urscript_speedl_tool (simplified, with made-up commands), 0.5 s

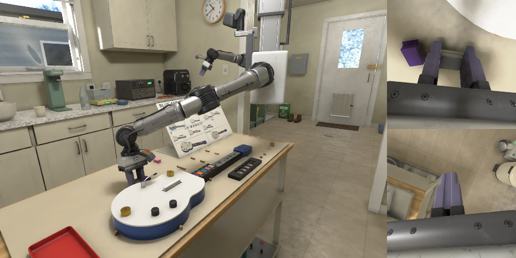R 64 38 1761, -51 85 12, 17 -4 99, 0. L -229 397 719, 12 98 -12, -68 0 -74, 29. Base. Camera 436, -1 27 96, 100 3 0

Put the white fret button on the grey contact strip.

right: speedl(in_tool([0.000, 0.000, 0.000, 0.00, 0.00, 0.00]), a=5)
right: rq_move(255)
left: speedl(in_tool([0.011, -0.119, -0.136, 0.07, -0.03, -0.41]), a=5)
left: rq_move(255)
set_base([0.000, 0.000, 0.000])
